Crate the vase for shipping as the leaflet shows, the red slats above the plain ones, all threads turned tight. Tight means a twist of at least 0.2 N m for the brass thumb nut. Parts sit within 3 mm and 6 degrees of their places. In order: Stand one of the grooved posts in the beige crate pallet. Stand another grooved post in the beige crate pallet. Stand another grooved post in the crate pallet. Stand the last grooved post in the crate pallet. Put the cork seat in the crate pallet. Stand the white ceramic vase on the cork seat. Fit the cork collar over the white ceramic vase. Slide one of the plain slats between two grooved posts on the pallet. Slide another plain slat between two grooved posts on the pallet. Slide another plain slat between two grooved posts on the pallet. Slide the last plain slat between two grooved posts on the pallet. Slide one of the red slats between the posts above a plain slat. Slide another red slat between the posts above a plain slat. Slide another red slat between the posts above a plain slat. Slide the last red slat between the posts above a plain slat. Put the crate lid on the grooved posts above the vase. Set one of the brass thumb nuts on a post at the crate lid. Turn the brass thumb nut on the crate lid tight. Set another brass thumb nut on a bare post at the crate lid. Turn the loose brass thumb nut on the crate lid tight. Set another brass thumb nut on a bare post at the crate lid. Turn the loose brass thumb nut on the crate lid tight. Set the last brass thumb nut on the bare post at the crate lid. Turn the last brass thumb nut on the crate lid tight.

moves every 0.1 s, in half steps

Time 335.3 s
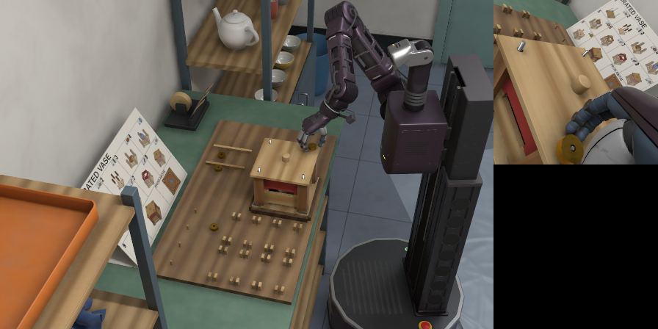C542 R538823624500600501407500464034t512516605i520562606m505563606r492533552l482533549e563753696

R500500500500392500500r500500502l500500501e480566590
R500500500500396500500r500500502
R499500498500396497500
R498500497500394497500
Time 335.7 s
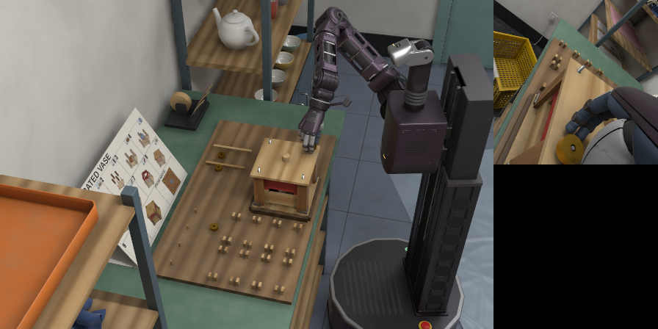C542 R539823625499600501457500410034t512516605i520563606m505563606r492533555l482533550e557768711

R498500497500390497500
R499500498499390498500
R500500497500390500500e445568460
R502500496500402500500t500510500i500493500m500494500
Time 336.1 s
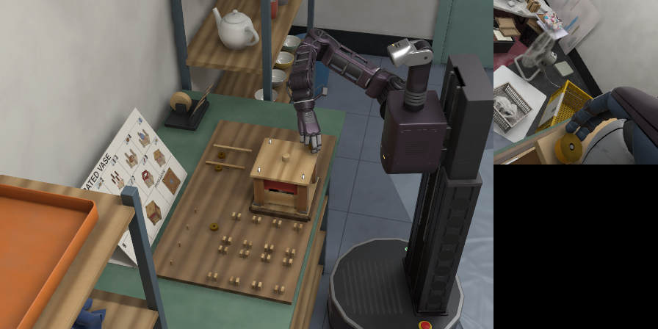C542 R538823625499600500532500405034t512516605i520563606m505563606r492533555l482533550e546786709

R504500495502432499500t500511500
R503500498502464499500t500505500i500493500m500494500
R504500499502486499500t500499499m500494499
R503500498t500505499i499496499m500497499
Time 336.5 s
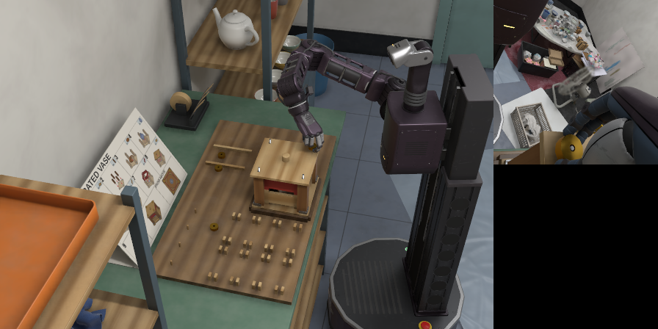C542 R538823625499600500561500421022t512522605i520556606m505557606r492533555l482533550e541791703

Rt501511497i499495498m500496498r500501499l500500499
Rt501513497r500500497l501500498
R502498499500502500500m500496498
R500498497500536500500i499495499m500495498r500500498l501500498e517482525
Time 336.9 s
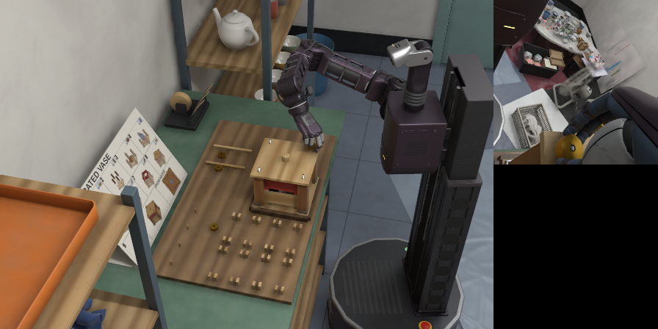C542 R538823625500600500561500421020t513524604i520556605m505557605r492534553l483533548e541791703

R502500496500580500500r500500498l500500498
R503498498498608501500i499494498r500500498l500500498e555440554
R502500496498614501500t501513496i499493498m499494498r500500498l500500498
R502498496498610501500t502514496m499493498r500500498
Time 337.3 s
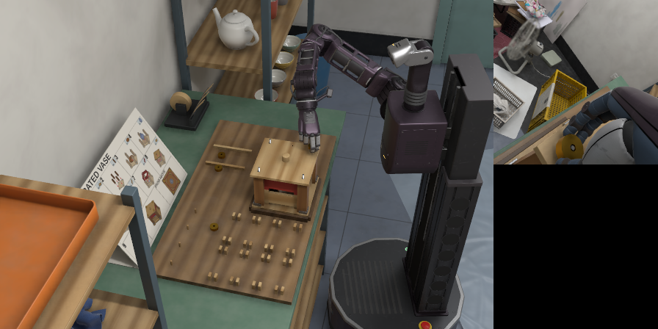C542 R538823625500600501499501400019t512524604i520555605m506557605r492534550l482533546e551779712

R500498497498604501500r500500498l500500498e568392486
R499498496500602500500r500501498l500501498
R500498497499602498500e561396437
R500500497497606500500
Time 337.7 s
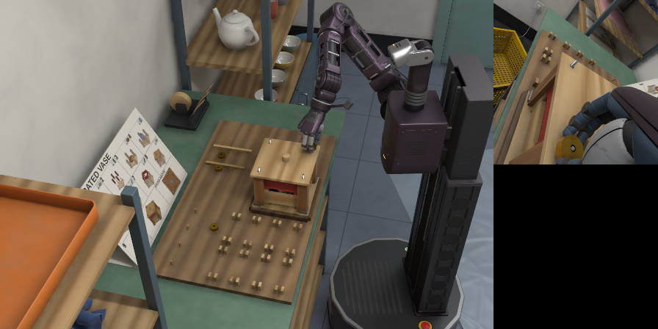C542 R538823624500600501432501427019t512524604i520555605m505556605r492534548l482534543e564758705

R500500497498610501500
R499498496500614500500r499501499l500501499
R498498497500616500500e509466391
R498500497500616500500
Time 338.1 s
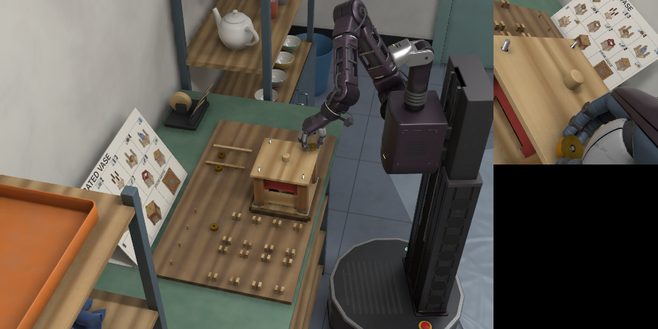C542 R538823624500600500400500498019t512524604i520555605m505556605r492535547l482535543e569746684

R499500498500614500500e517484388
R500500497501600502500t501509498i499496499m500496499r500501500
R500498497501564502500t500502500i500499500m500499500r501500500
Rt500498500i500502500m500502500r500499500
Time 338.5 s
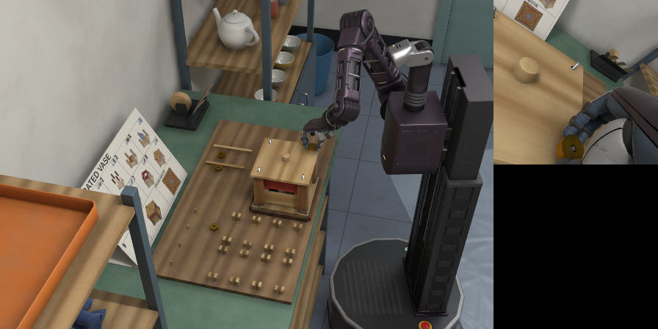C542 R538823624499600500421499561020t511523605i520555605m505557606r492536547l482535542e572744665

R500500500499498498500t501496500i500504500m500504500
R503500500499472498500t501494500i500507500m500506500r500500501l500500501
R502500499500434500500m500504500r500499503l500499503
R502500499500404500500r500501504l500498505
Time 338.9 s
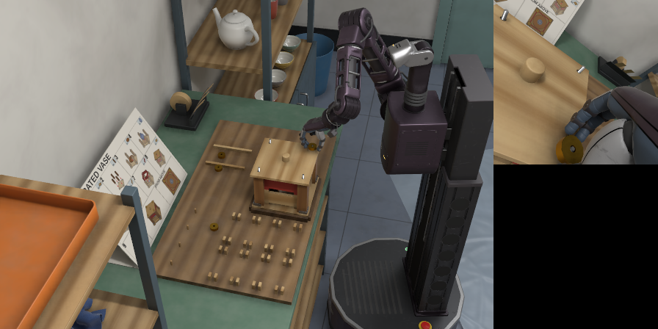C542 R538823624500600500410500544031t512518605i520561606m505562606r492534548l482535544e571744671

R503500500500392500500m500500499r500499505l500499503e462534617
R501500502500390500500
R498500501500388500500r500499503l500500501
R500500500500390500500
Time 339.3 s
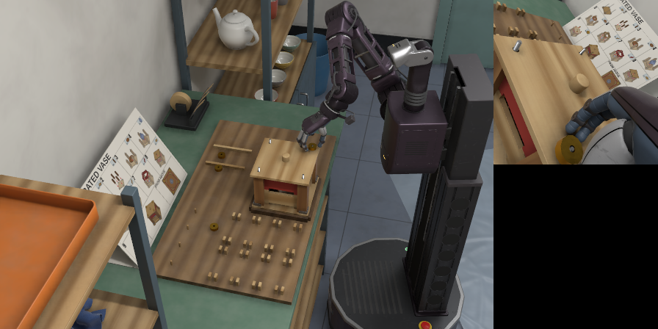C542 R538823624500600500406500467033t512517605i520562606m505562605r492533553l482534547e563753695

R502500499500394500500r500500502l500500501e478566591
R502500499500394500500l501499503
R499500498499394498500
R496500498500396497500
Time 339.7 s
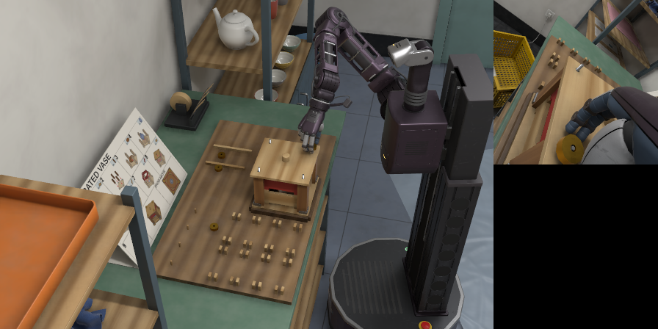C542 R538823624499600501454500411033t512517605i520562606m505562605r492533555l482532550e558768711

R498500497500392497500
R500500497499390498500e444584486
R500500497499388498500
R500500497500396500500t500506500i500492500m500493500
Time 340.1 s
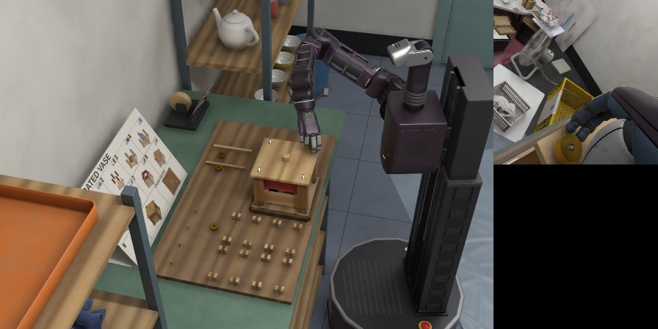C542 R538823625499600500529500404033t512517605i520562606m505562605r492533555l482532550e546786709

R502500496500426500500i500489500m500489500
R503500498502460499500t500506500i500494500m500495500e483510473
R504500499502484499500t500505500i499499500m500495500
R503500500t500502499i499496499m500499499
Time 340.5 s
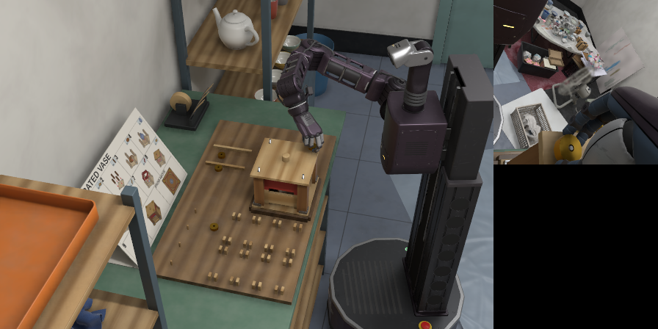C542 R538823624500600500562500421021t512522605i520557606m505555606r492533555l482532550e541790703

Rt501506498i499492498m500496498r500500499l500501499
Rt501511496i499490497m500494497r500500497l500500498
Rt502513496i499490497m500493497l501500498
R503500500501528502500m500493498r500500497l501500498
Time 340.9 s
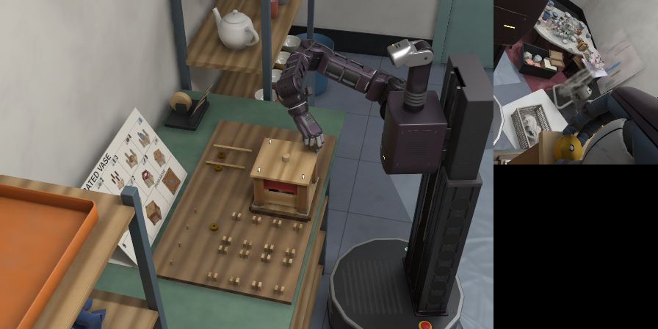C542 R538823624500600500562500421019t512523604i520555606m505554605r492533553l482533549e541790703

R503500500501572502500t502512497l501500498
R504500499501604502500r500500498l500500498e554444555
R504500499500616500500r500500498l500500498
R504500499498614501500
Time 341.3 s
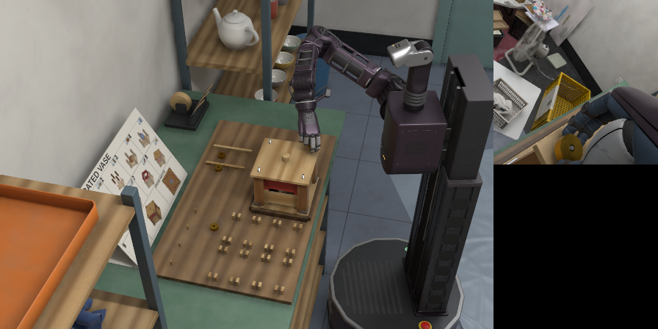C542 R538823624499600501504501400018t511523604i521555605m505554605r492533551l483533546e550780711

R504498499497606500500t504512497r500500498l500500498e569394493
R504498499497602500500
R505500497500604500500
R505500497501606502500e551406420
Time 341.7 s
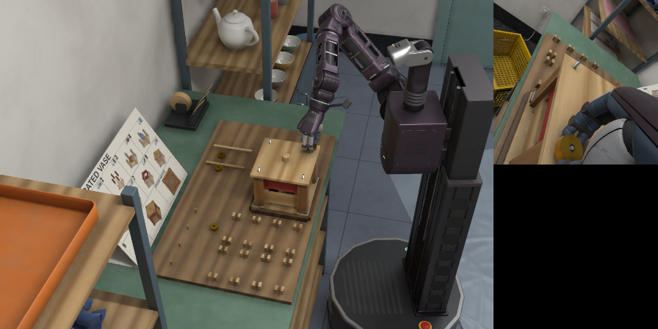C542 R538823624500600501435501424018t511523604i521555605m505554605r492533549l482533544e562760706

R503500498500610503500r499501499l500501499
R503500498500614503500e544428386
R502500496498616501500e527450381
R502500496501618502500e512472384
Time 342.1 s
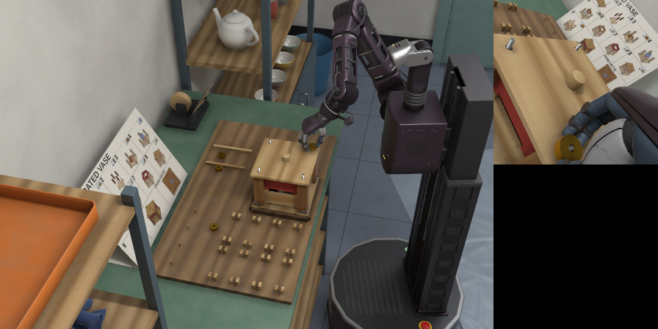C542 R538823624500600500400500493018t511523604i521555605m505554605r491534548l482534543e570746685

R502500496501618502500t505512497r500501499l500501499
R502500496501608502500t503509498i499494498m500495498l500501500
R502500496500572503500t501503500i500498500m500499500r500500501l500500501
R502500496501534502500t499499500i500501500m500501500r500499501l500499500
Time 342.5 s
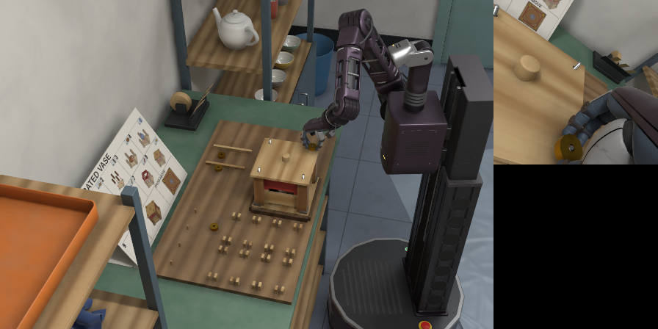C542 R538823624500600501419500559019t511523604i521555606m505555605r491535547l482535543e571744666

R500500497500506500500t500497500i500503500m500503500l500499500
R500500497500482500500t500494500i500506500m500505500
R500500497500442500500t501494500i499507500m500507500r500500503l501499503e500498549
R502500499500408500500t501496500i499504499
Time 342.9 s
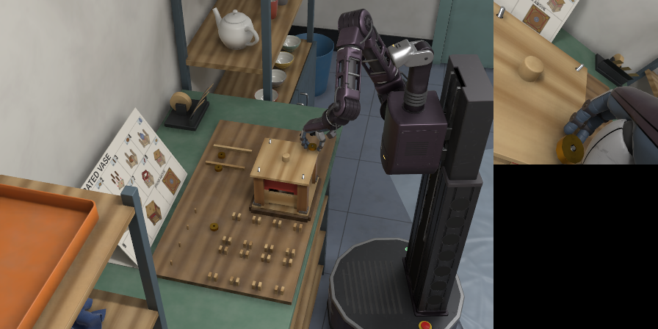C542 R538823624500600501412500547030t511518604i521561606m505560606r492534549l482533544e571744669

R503500500499392498500t501499500m500502499r500500505l500501504e462530617
R501500502499390498500t501500500r500501503l500500503
R498500501500392500500m500499500r500501503l500500503
R500500500500392500500r500500502
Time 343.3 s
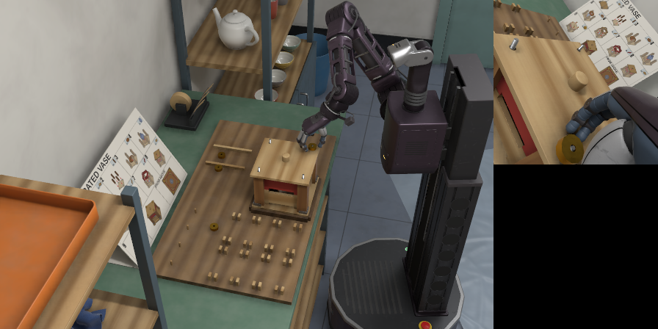C542 R538823624500600501404501472033t512516604i520562605m505562605r492534554l482533549e564752693

R502500499500392500500e475570600
R500500500499394498500e479570581
R499500498499394498500r500500501
R499500498499394498500
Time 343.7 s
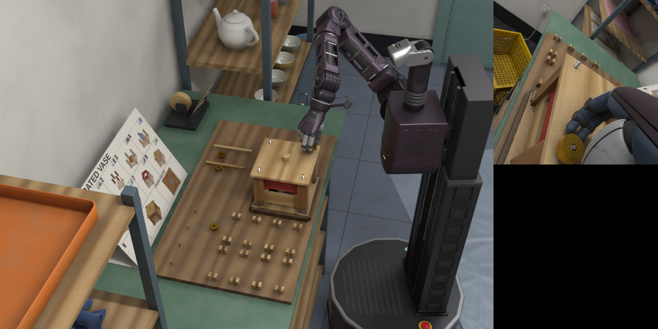C542 R539823624500600501451501413033t512517604i520563605m505562605r492534555l482533550e558767710

R499500498499392498500
R499500498499390498500
R500500497500388497500e443574467
R502500496502392499500t500504500i500496500m500495500
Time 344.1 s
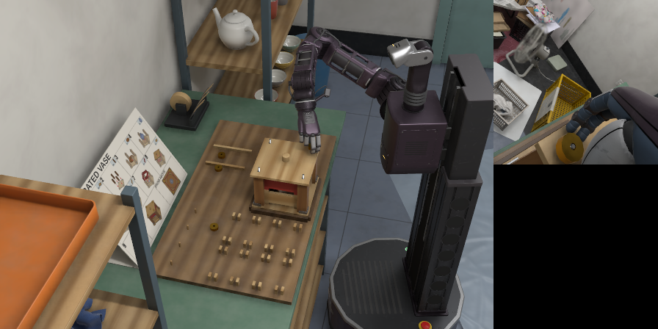C542 R538823625500600501525501403033t512517604i520563605m505562605r492534556l482533550e547785710

R502498496500418500500i500495501m500496500
R502500496499452498500t501506499i499498500m500498499r500500499
R503500498502478499500t500504500i500496500m500495500r500499500
Ri500495500r500499500
